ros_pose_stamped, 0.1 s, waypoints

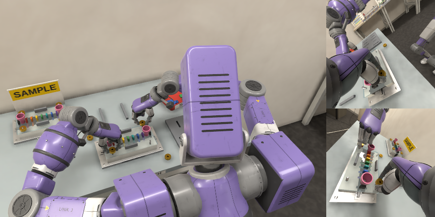R 545 37 75, 0 0 -100, 34 94 0, 10, tips 16 28 124, 15 63 125, 7 44 63, -10 42 56. L 453 185 76, 0 0 -100, 0 100 0, 10, tips 15 -29 125, 15 -63 125, 6 -44 63, -10 -42 56. Camera -231 289 953, 65 -29 -70, -37 -93 4
right_pose: {position: {x: 0.5451, y: 0.0375, z: 0.0754}, orientation: {x: -0.174, y: -0.985, z: -0.001, w: 0.001}}
right_gripper: {position: 0.0104}
right_thumb: {thumb_x: 0.0157, thumb_y: 0.0282, thumb_z: 0.1241}
right_index: {index_x: 0.0154, index_y: 0.0631, index_z: 0.1252}
right_middle: {middle_x: 0.0069, middle_y: 0.0442, middle_z: 0.0632}
right_ring: {ring_x: -0.0100, ring_y: 0.0424, ring_z: 0.0557}
left_pose: {position: {x: 0.4525, y: 0.1845, z: 0.0763}, orientation: {x: 0.001, y: 1.000, z: 0.000, w: 0.001}}
left_gripper: {position: 0.0102}
left_thumb: {thumb_x: 0.0148, thumb_y: -0.0286, thumb_z: 0.1245}
left_index: {index_x: 0.0151, index_y: -0.0632, index_z: 0.1254}
left_middle: {middle_x: 0.0063, middle_y: -0.0445, middle_z: 0.0634}
left_ring: {ring_x: -0.0098, ring_y: -0.0423, ring_z: 0.0563}

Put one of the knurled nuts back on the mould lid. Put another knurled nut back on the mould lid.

right_pose: {position: {x: 0.5453, y: 0.0376, z: 0.0726}, orientation: {x: -0.177, y: -0.984, z: -0.001, w: 0.001}}
right_gripper: {position: 0.0000}
right_thumb: {thumb_x: 0.0161, thumb_y: 0.0426, thumb_z: 0.1202}
right_index: {index_x: 0.0173, index_y: 0.0490, index_z: 0.1212}
right_middle: {middle_x: 0.0069, middle_y: 0.0442, middle_z: 0.0631}
right_ring: {ring_x: -0.0099, ring_y: 0.0425, ring_z: 0.0556}
left_pose: {position: {x: 0.4525, y: 0.1848, z: 0.0726}, orientation: {x: 0.001, y: 1.000, z: 0.000, w: 0.001}}
left_gripper: {position: 0.0000}
left_thumb: {thumb_x: 0.0162, thumb_y: -0.0460, thumb_z: 0.1196}
left_index: {index_x: 0.0171, index_y: -0.0483, index_z: 0.1204}
left_middle: {middle_x: 0.0062, middle_y: -0.0445, middle_z: 0.0633}
left_ring: {ring_x: -0.0098, ring_y: -0.0424, ring_z: 0.0562}
